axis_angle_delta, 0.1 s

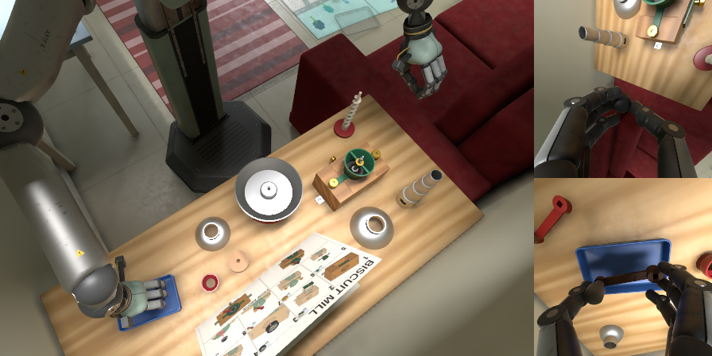R 514 -617 74, 1 -2 -100, 43 90 -1, 91, tips 0 -53 145, 23 57 147, 0 56 146, -23 41 148. L 641 242 280, 53 0 -85, -85 5 -53, 21, tips 0 18 145, 23 -11 145, 0 -20 147, -23 -10 145. Base. Camera 741 -427 977, -26 28 -92, 70 72 2

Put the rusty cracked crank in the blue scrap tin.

right position: 0.0 0.1 -0.4; gripper: 7.6; thumb: 0.0 1.9 0.1; index: 0.0 -1.7 0.0; middle: 0.0 -1.8 0.0; ring: 0.0 0.0 0.0
left position: 0.0 0.0 0.0; rotation: -1.00 -0.06 0.00 0.1; gripper: 0.6; thumb: 0.0 -0.8 -0.3; index: 0.0 0.1 0.0; middle: 0.0 1.4 -0.4; ring: 0.0 0.0 0.0
base: 0.0 0.0 0.0
